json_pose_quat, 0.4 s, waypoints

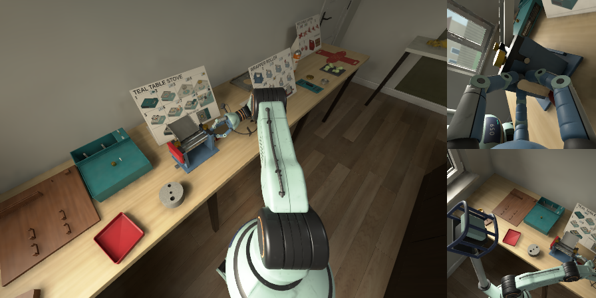R 499 -216 101, 23 95 -22, -4 -21 -98, 15, tips 0 -14 144, 14 8 145, -14 8 145. Base. Camera 25 158 700, 46 -43 -78, -69 -73 0
{"arm": {"position": [0.499, -0.216, 0.101], "rotation": [0.621, -0.775, 0.090, -0.078], "gripper": 0.015, "thumb": [0.000, -0.014, 0.144], "index": [0.014, 0.008, 0.145], "middle": [-0.014, 0.008, 0.145]}, "base": [0.000, 0.000, 0.000]}

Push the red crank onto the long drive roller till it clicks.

{"arm": {"position": [0.499, -0.210, 0.101], "gripper": 0.000, "thumb": [-0.001, -0.009, 0.141], "index": [0.001, 0.005, 0.139], "middle": [0.003, 0.000, 0.135]}}
